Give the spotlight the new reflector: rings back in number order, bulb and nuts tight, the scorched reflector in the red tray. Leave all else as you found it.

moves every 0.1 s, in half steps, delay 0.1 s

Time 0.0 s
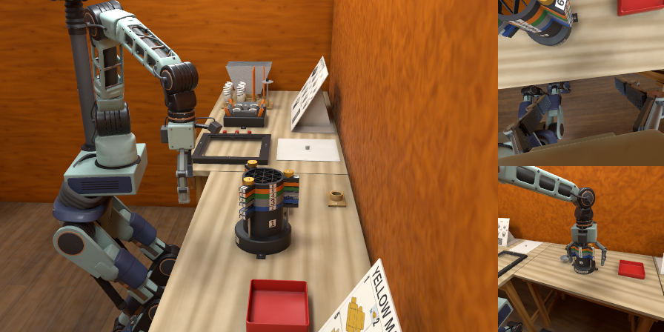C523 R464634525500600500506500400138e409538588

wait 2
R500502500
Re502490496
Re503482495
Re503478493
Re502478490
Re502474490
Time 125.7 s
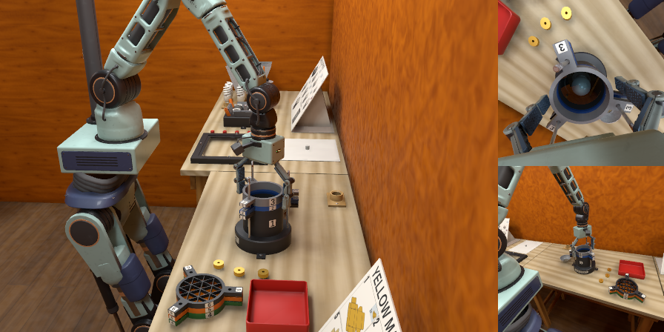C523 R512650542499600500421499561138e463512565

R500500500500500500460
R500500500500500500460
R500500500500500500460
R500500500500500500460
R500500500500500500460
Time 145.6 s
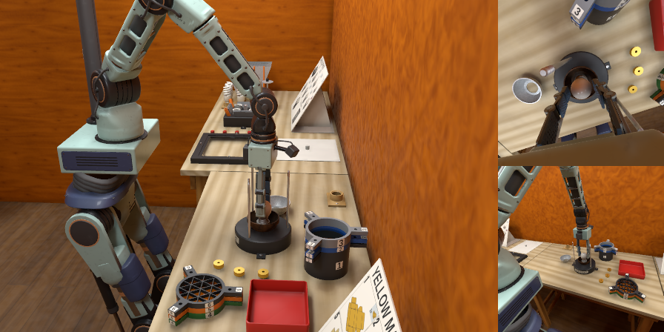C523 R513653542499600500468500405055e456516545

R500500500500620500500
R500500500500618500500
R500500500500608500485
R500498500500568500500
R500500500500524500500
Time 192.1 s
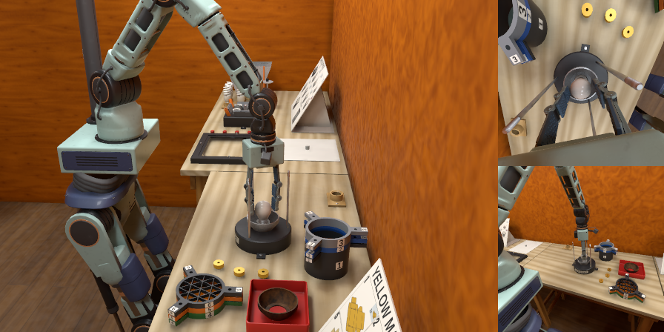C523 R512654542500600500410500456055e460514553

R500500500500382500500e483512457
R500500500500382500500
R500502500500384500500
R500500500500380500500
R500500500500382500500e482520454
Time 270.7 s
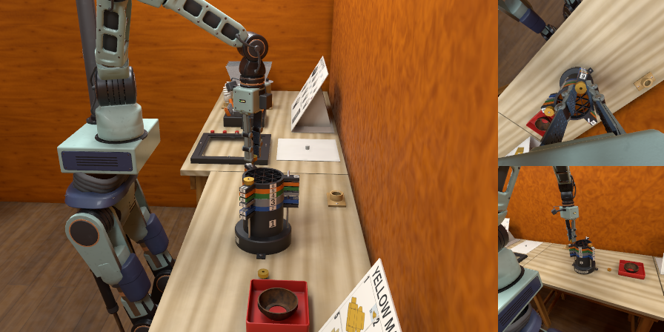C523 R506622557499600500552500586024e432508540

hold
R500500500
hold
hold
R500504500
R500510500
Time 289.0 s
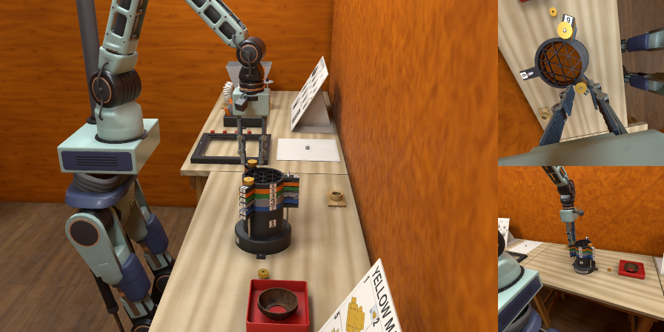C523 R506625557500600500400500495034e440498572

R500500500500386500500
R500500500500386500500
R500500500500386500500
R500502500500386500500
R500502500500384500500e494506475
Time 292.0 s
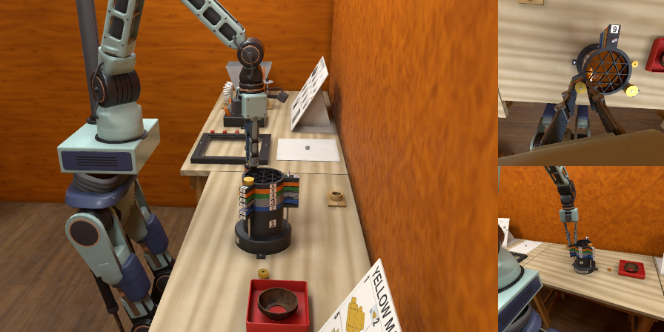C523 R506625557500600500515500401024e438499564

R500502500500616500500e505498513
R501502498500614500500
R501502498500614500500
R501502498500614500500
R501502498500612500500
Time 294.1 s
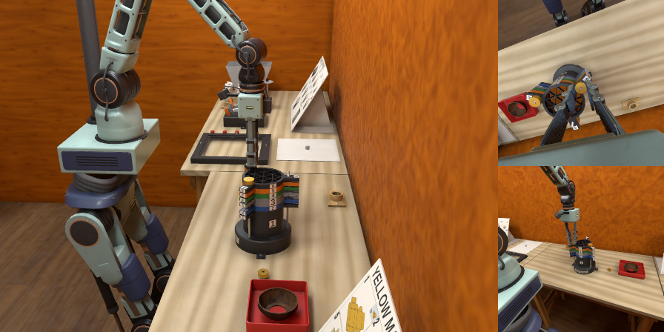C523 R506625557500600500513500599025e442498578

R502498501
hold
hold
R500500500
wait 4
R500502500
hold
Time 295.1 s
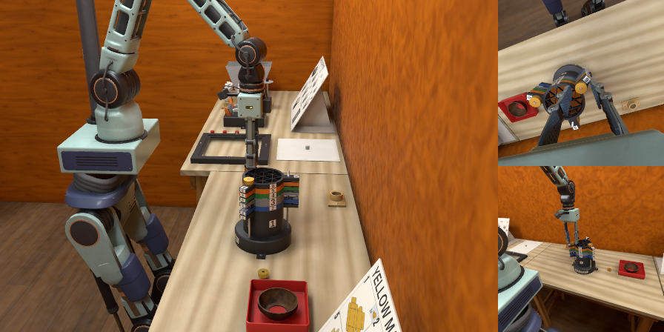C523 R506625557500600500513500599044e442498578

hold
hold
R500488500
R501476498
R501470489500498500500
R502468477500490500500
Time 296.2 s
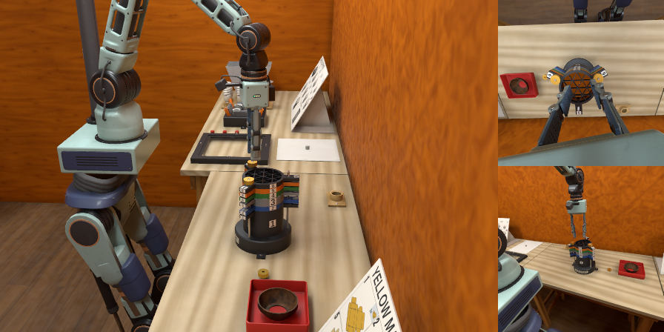C523 R507614543499600500477500597044e439498574

R509500418500416500500
R509512418500414500500e518518447
R509522420498414499500
R508534422498412499500
R508544431500414500500
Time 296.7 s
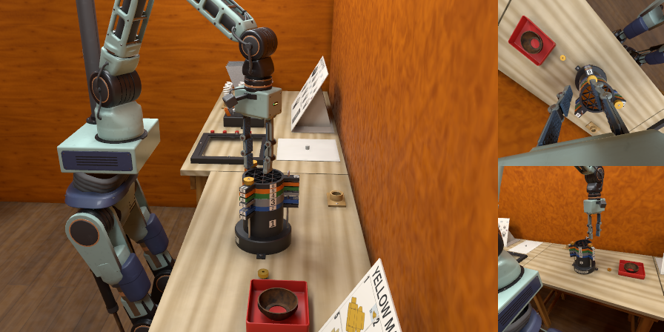C523 R509615521499600500415499552044e445502562

R506556439500412500500
R505564447499414497500
R505572456499412497500
R505574465498416499500e510542441
R505578471498414499500
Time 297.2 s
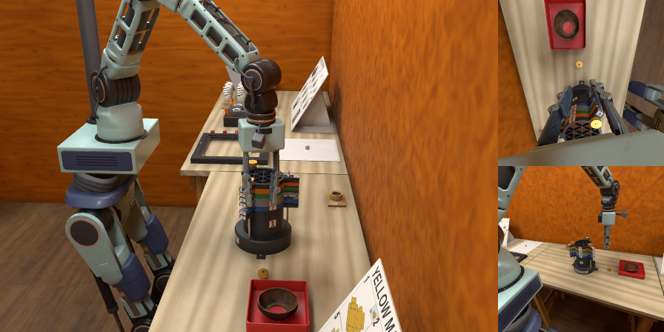C523 R511631505499600501404500474044e450512546

R502582477498414499500
R501580483499416497500
R501582487501418498500
R501582489500426500500
R503578495498442499500
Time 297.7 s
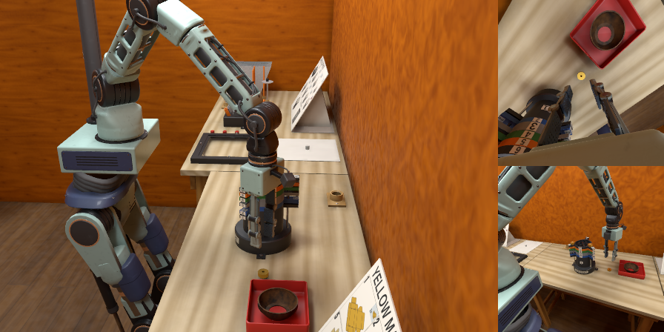C523 R511653499500600501451500413044e453525531

R503558499498468499500
R500536500500488500500
R500516500500496500500
hold
hold
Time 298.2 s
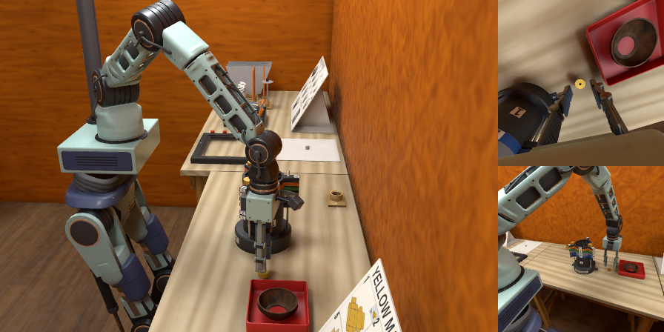C523 R512667498499600500478500402044e456534525

hold
hold
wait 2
R499508502
R499516502
R499526502
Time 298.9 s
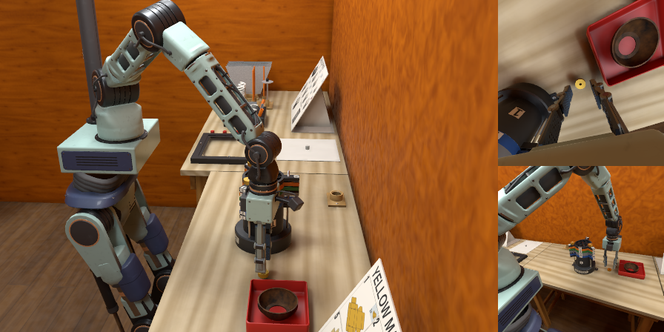C523 R511668499499600500478500402044e456534525

R500532500
R500528500
R500518500
R500508500
R500502500
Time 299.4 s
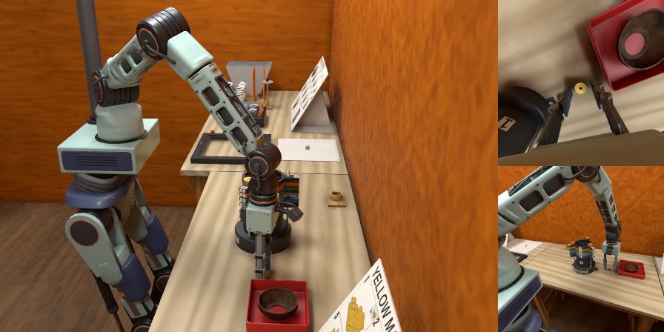C523 R511674499499600500478500402044e458539524

hold
R500500500498500499470
hold
R500500500500500500500
hold
R500500500
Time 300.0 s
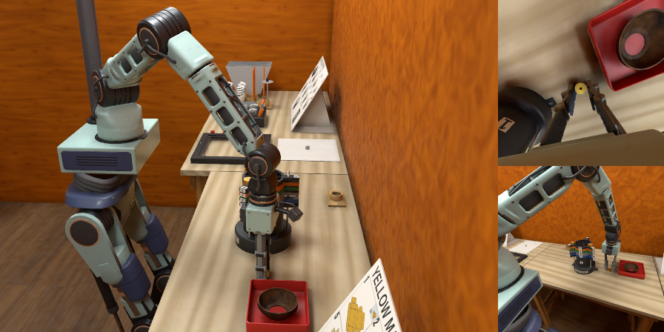C523 R511674499499600500478500402024e459538524

hold
hold
hold
hold
hold
R500488500
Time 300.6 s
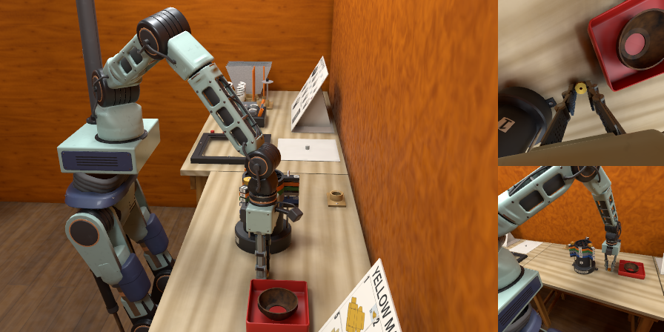C523 R511674499499600500478500402024e459538524

R500472500500498500500e485486500
R500448500500486500500
R499428502500470500500
R503412504500444500500
R502412505502426501500
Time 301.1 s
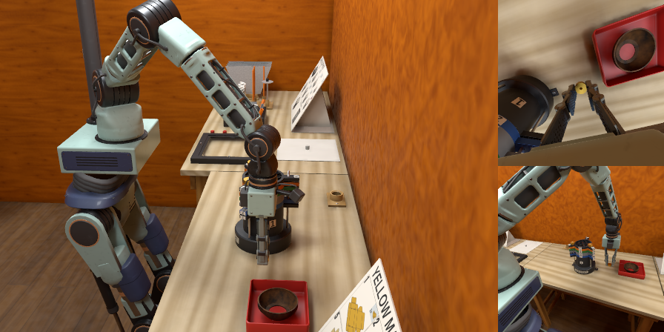C523 R512661499500600499495499400024e454532525

R503414508502418501500
R504414511500418500500
R505412513500416500500
R508414517501416503500
R510416522501416503500e470482504
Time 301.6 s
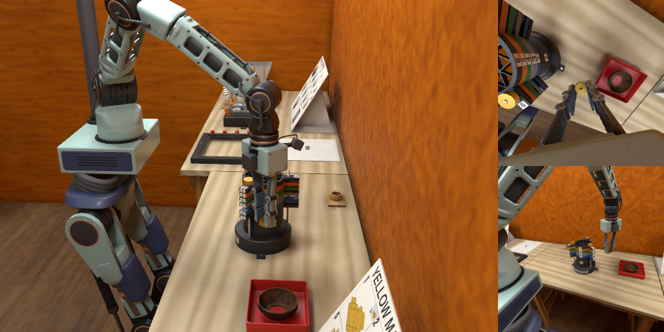C523 R513638502500600500565500424024e443523527

R513418528500416500500
R514422535500416500500
R517428543500416500500
R522438552500416500500
R526448563502416501500
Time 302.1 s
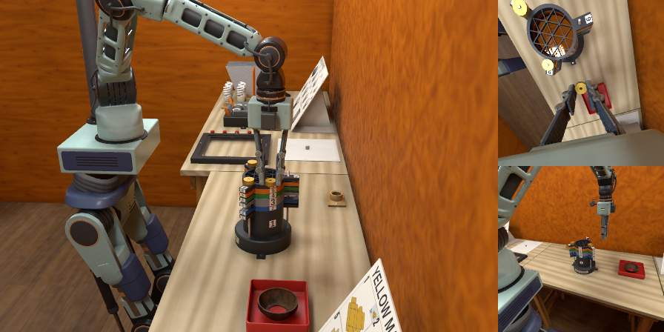C523 R517616511500600500600500494024e436517530

R531468572502418501500e512506497
R533486580500416500500e520512494
R533506580500416500500
R533520577500422500500
R528534568502440501500
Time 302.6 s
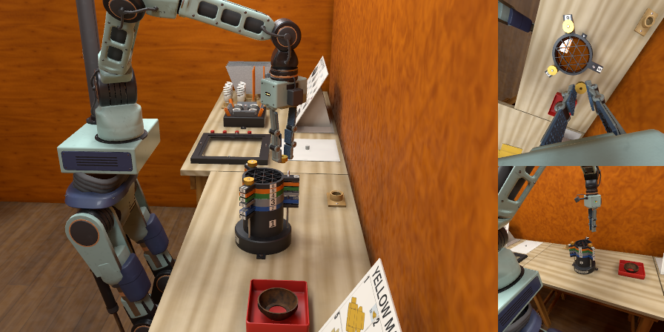C523 R525612531499600500576501565024e440518530

R521540554500462500500
R512534530501482498500
R506524511
R499514502
hold
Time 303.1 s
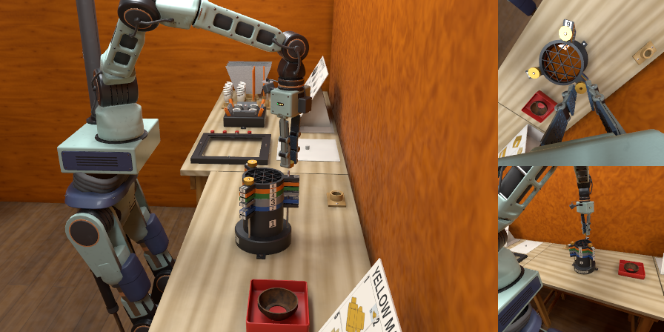C523 R529620541499600500557500582024e447523529

hold
hold
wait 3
R500506500
R500510500
R500514500
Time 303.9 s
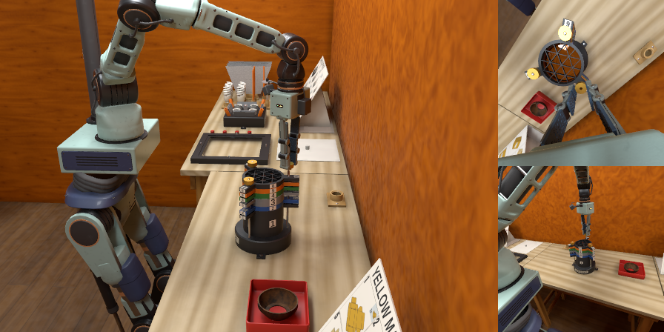C523 R529621541499600500557500582024e447523529

R501512498
hold
hold
hold
R502504501
R502510501
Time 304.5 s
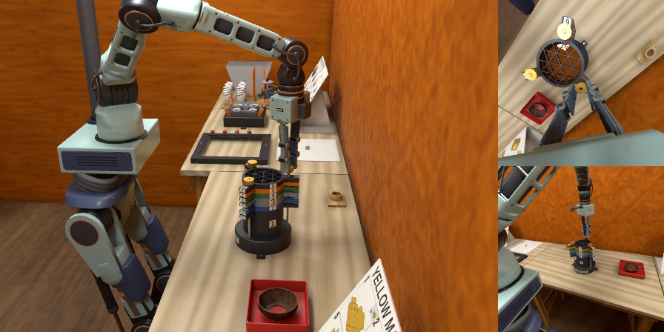C523 R529623541499600500557500582024e447524528

R500512500
R500512500500508500500
R500506500500546500500e505494509
R500504500500588500500
R500504500500610500500
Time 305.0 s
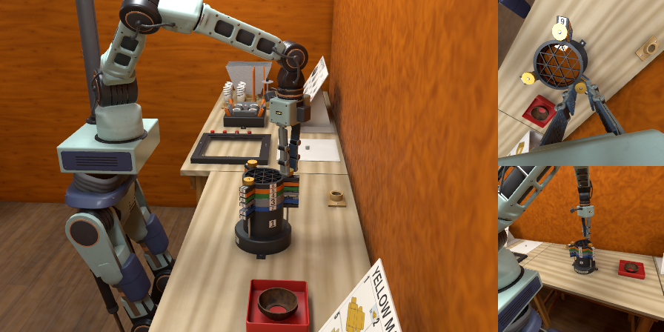C523 R529625541500600500568500574024e448524529

R501504503500614500500
R501504503500614500500e509478533
R501504503502614501500
R502504501502614501500
R501504503500614500500
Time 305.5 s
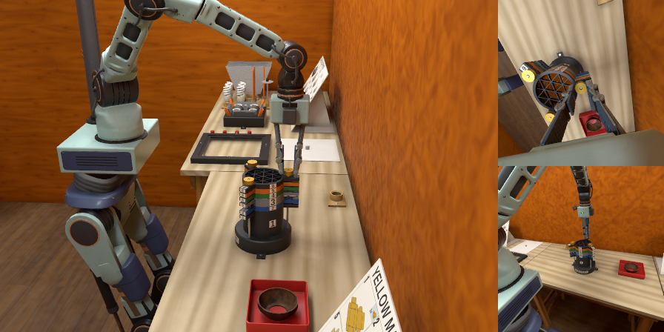C523 R529625541499600500598501480024e450518538

R502504501500612500500
R502504501500614500500e510488531
R502504501500612500500
R502504501500612500500
R502504501500612500500
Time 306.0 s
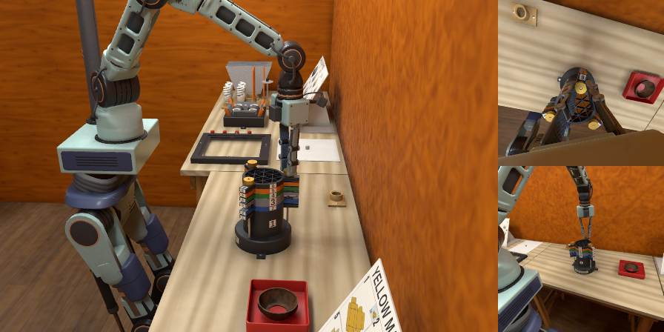C523 R529625541500600500531500405024e452513547

R502504501500612500500
R502504501500612500500
R502506501500614500500e511494523
R502506501500614500500
R503506499500612500500
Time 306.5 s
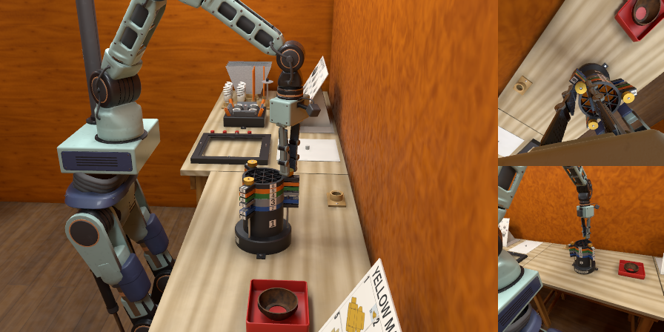C523 R529625541499600500433499426024e455510555

R503506499500614500500
R503506499500614500500
R501506498500614500500
R500506500500612500500e508500521
R500506500500614500500
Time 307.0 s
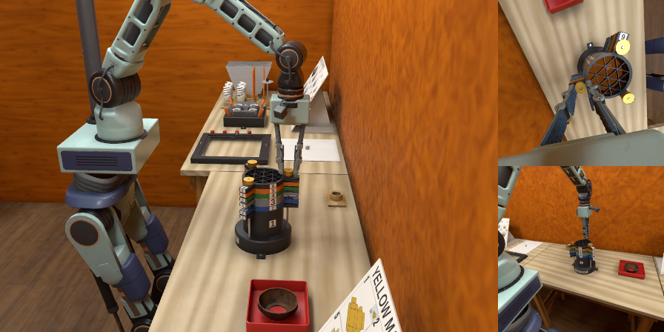C523 R529625541499600500402499520024e458509563

R500506500500612500500
R500506500500614500500
R500506500500612500500
R500506500500614500500
R500506500500608500500e511502518
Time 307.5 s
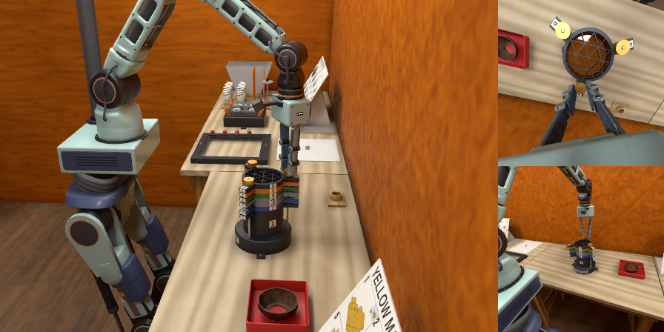C523 R529625541500600500468500595024e460509569

R500506500500568500500
R500506500500524500500
hold
hold
R500504500500500500510
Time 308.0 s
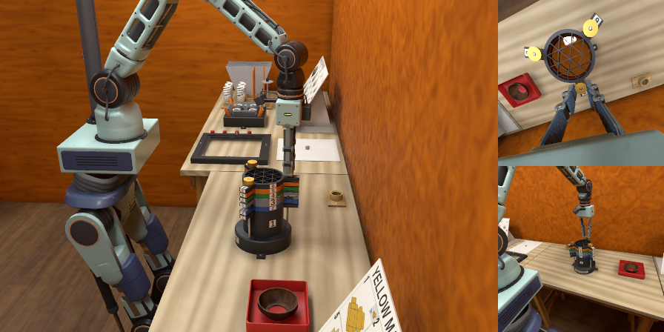C523 R529625541500600500519500598024e461509572

R500504500500492500500
R500504500500452500500
R499500502500412500500
R500498500500392500500
R500498500500386500500
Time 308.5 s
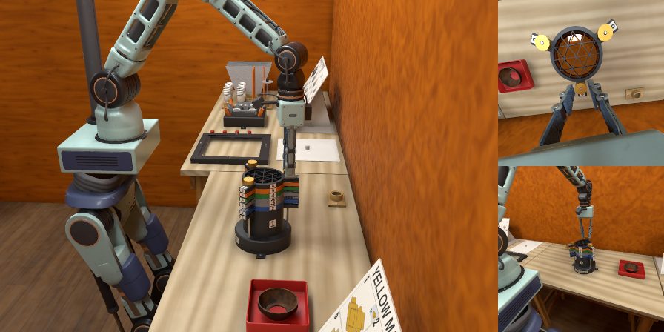C523 R529625541500600500485500599034e461509570

R500500500500388500500
R500500500500386500500e489502471
R500500500500386500500
R500500500500386500500
R500500500500388500500
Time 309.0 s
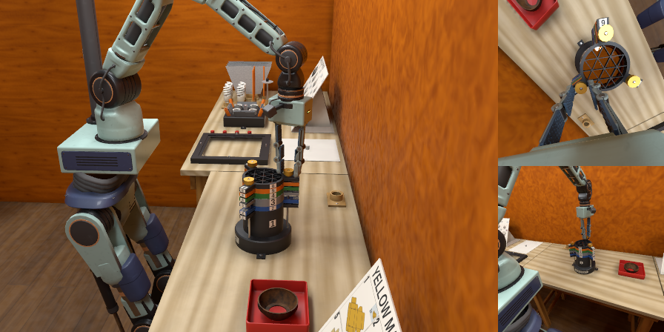C523 R529625541499600500406500535034e458509564

R500500500500386500500
R500500500500388500500e489506466
R500500500500388500500
R498500499500388500500
R499500502500386500500
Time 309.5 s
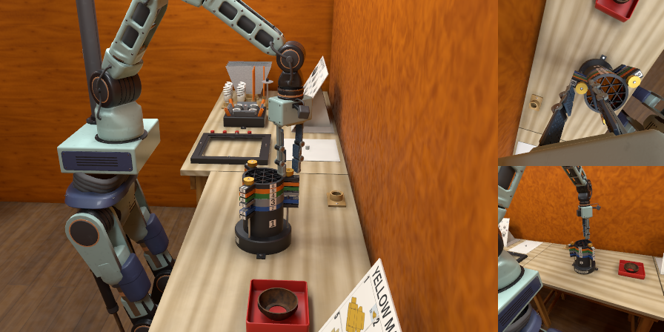C523 R529625541500600499423500436034e455510556

R500500500500386500500
R500500500499388502500
R500500500499386502500e491514463
R500500500500386500500
R501500498502388501500
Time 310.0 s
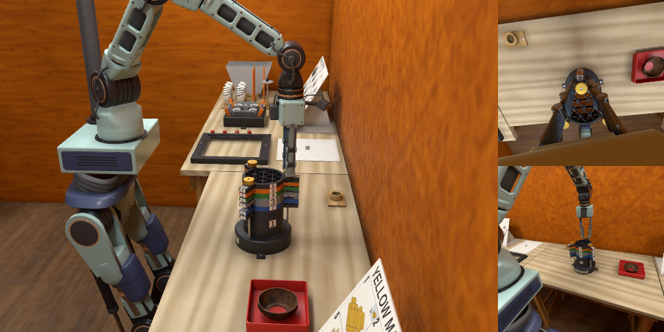C523 R529625541499600499518500402034e453512548

R500502500500388500500
R500500500500386500500
R500500500500386500500
R500500500500388500500e492522461
R500500500500386500500
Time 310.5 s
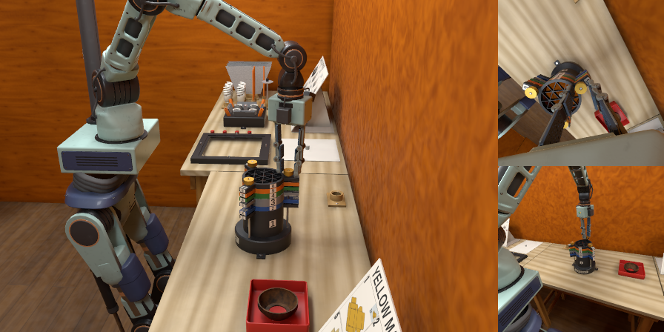C523 R529625541500600500594500467034e451516540

R500500500500386500500
R500500500500394500480
R500502500500432500500
R501502498500484500500
R502502501500544500500e502494510
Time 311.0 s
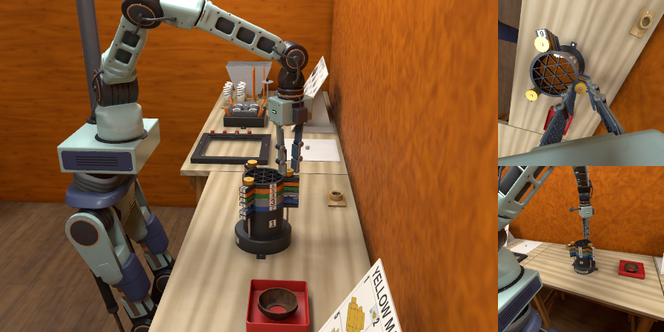C523 R529625541499600500583501555025e449522531

R502502501500590500500
R502502501500610500500
R502502501500614500500
R502502501500612500500
R502502501500612500500e508482530
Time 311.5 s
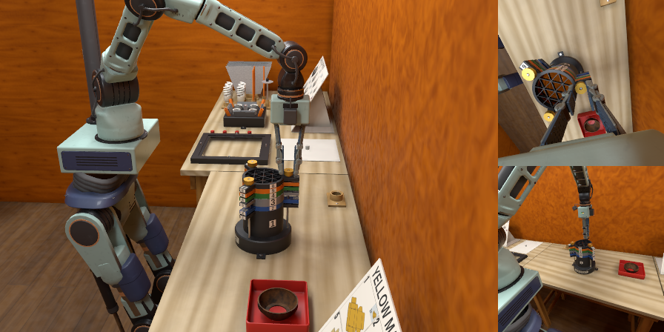C523 R529625541499600500599501484024e450517538

R502502501500612500500
R502502501500614500500
R502502501500612500500
R502502501500612500500
R502502501500612500500e507492528
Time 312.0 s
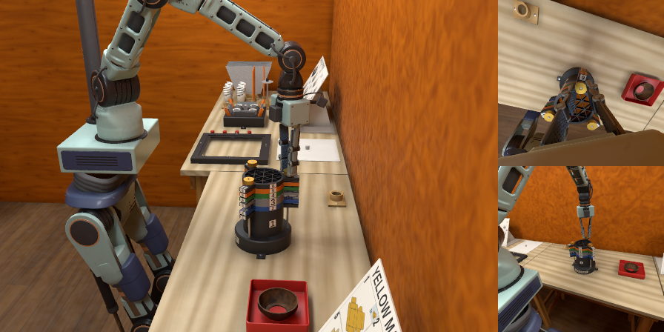C523 R529625541499600500534500406024e453513547

R502502501500614500500
R502502501500614500500
R502502501500612500500
R502502501500614500500
R502502501500612500500
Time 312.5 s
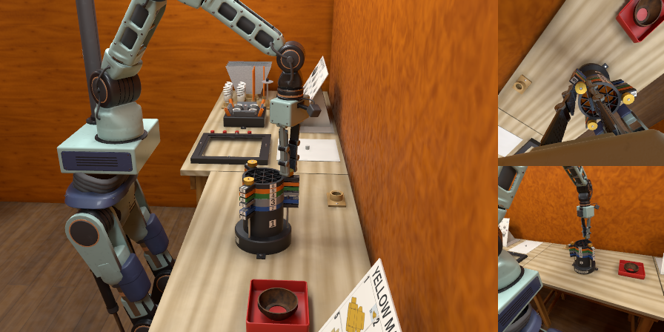C523 R529625541499600500435500424024e455510555

R502502501500614500500e510496522
R500502500500614500500
R500504500500612500500
R500504500500614500500
R500504500500614500500
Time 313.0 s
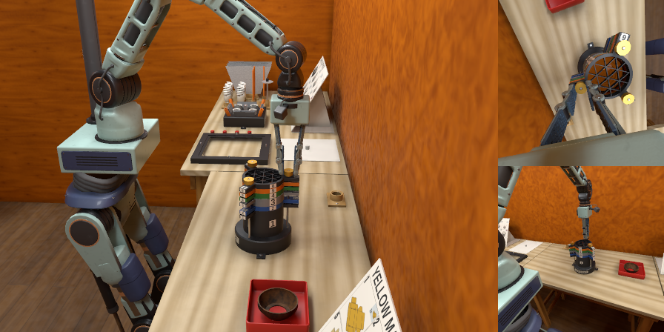C523 R529625541500600500402500519024e458509562

R500504500500612500500
R500504500500612500500e510502520
R500504500499614502500
R500504500499614502500
R500504500500604500500
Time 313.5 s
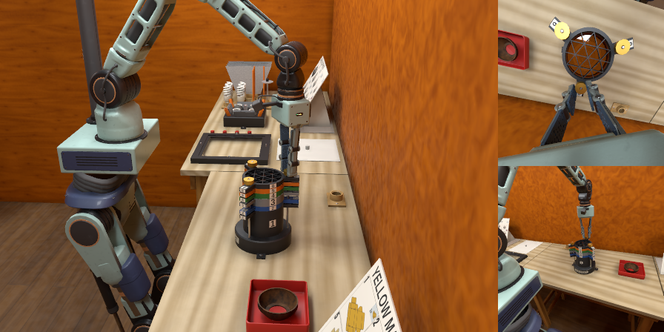C523 R529625541500600500469500595024e460509570

R500504500500566500500
hold
hold
hold
R500502500500500500510
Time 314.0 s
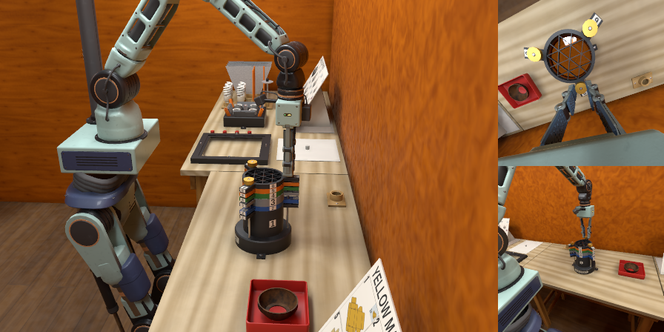C523 R529625541500600500519500598024e462509573

R500502500500492500500
R500500500500452500500
R500500500500410500500e490498473
R500500500500392500500
R500500500500386500500
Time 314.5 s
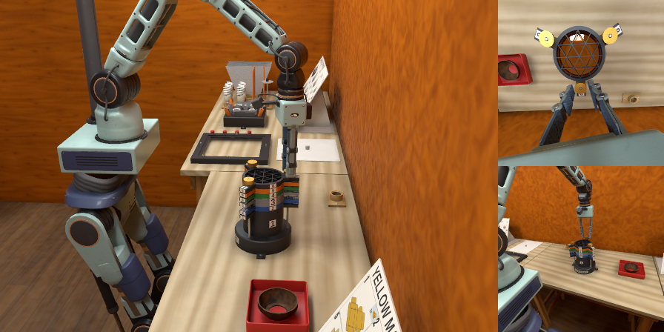C523 R529625541500600500475500597034e461509571

R500500500500386500500
R498500499500386500500
R500500500500388500500
R500500500500386500500e490504469
R500500500500386500500
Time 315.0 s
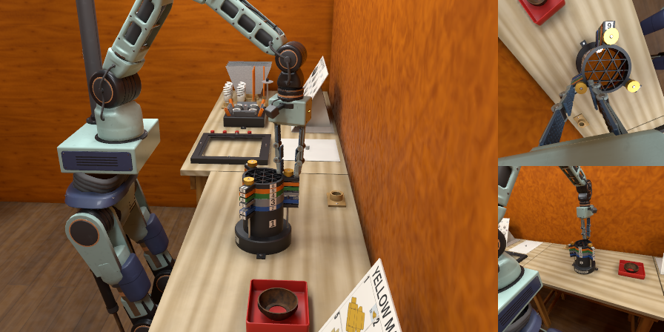C523 R529625541500600499403500525034e458509564

R500500500500390500500
R499500502500388500500
R500500500500388500500
R500500500500388500500e491508467
R500502500499388502500
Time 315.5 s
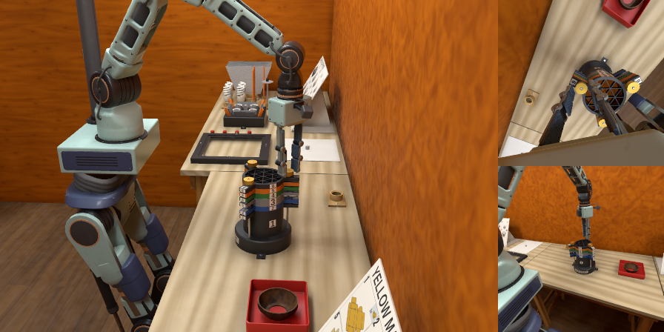C523 R529625541500600500430500429034e455510557

R498502499499386502500
R500500500500388500500
R500500500500390500500e490512464
R500500500500388500500
R500500500502386501500
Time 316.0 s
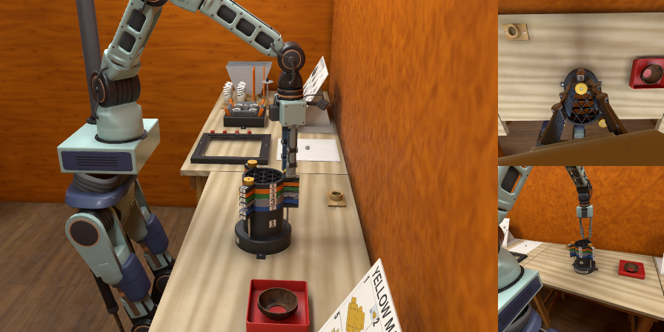C523 R529625541500600499528500404034e453512548

R500500500500386500500
R500500500500390500500
R500500500500386500500e492522461
R501500498500388500500
R498502499500390500500
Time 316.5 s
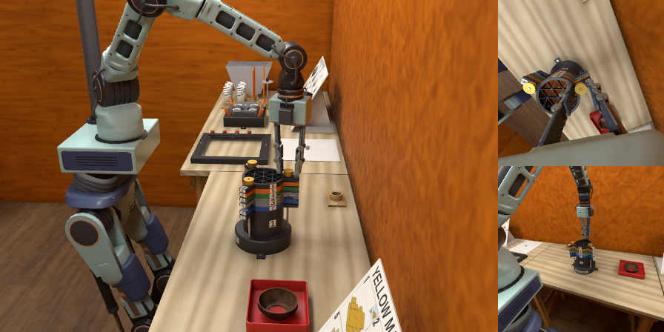C523 R529625541500600500597501477034e450517539

R499502502500386500500
R500500500500396500480
R500500500500434500500e496520476
R500502500500482500500
R502502501500544500500
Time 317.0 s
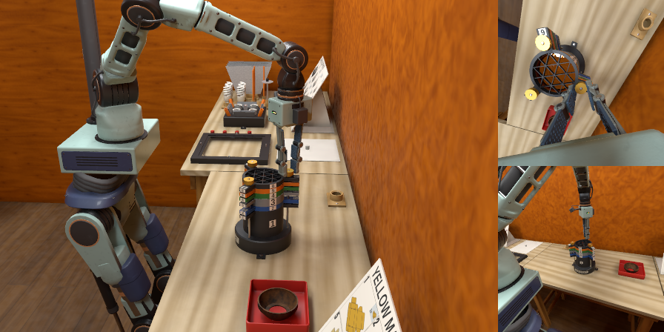C523 R529626541499600500583500555025e449522531

R500502500500590500500
R500502500500610500500
R500502500500614500500
R500502500500612500500e509480533
R502502501500614500500
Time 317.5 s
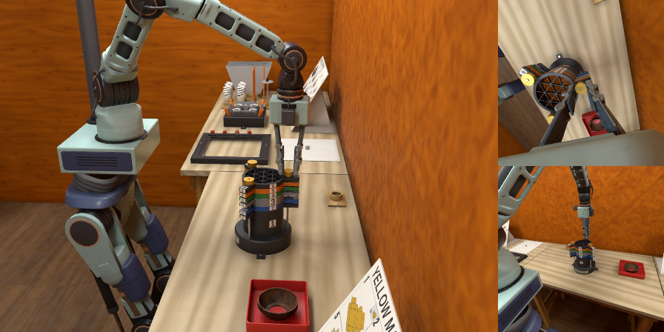C523 R529626541500600500596500474024e450517538

R502502501500614500500
R502502501500616500500
R502502501500612500500e509488528
R502502501500612500500
R502502501500614500500
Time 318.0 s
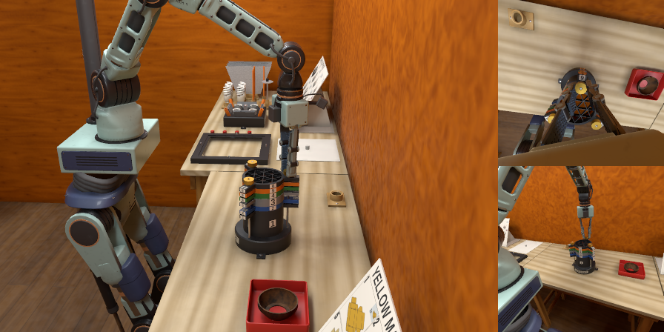C523 R529626541500600500524500403024e452513547

R502502501500614500500
R502502501500612500500
R502502501500614500500
R500502500500612500500e510496522
R500502500500612500500
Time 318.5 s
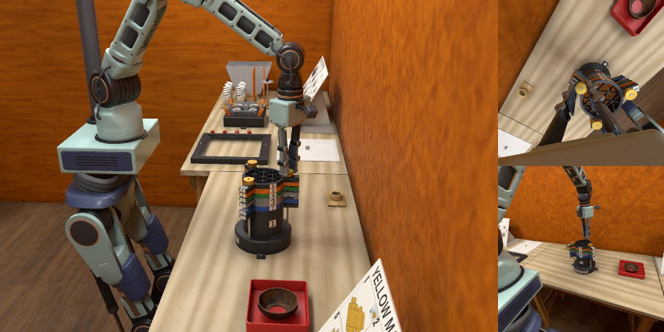C523 R529626541500600499427499432024e455510556

R500502500500614500500
R500502500500614500500
R500502500500614500500
R500504500500612500500
R500504500500614500500
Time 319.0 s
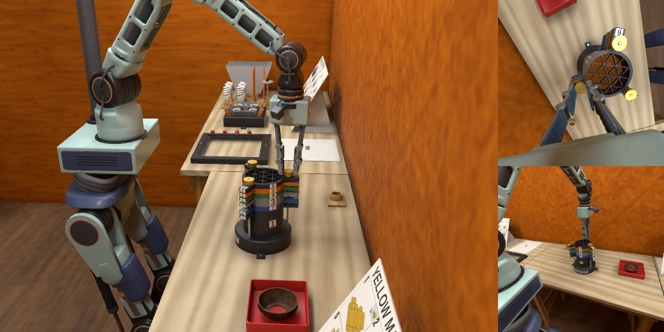C523 R529625541499600500404499529024e458509563

R500504500500614500500e509500519
R500504500500614500500
R500504500500614500500
R500504500500612500500
R500504500500606500500
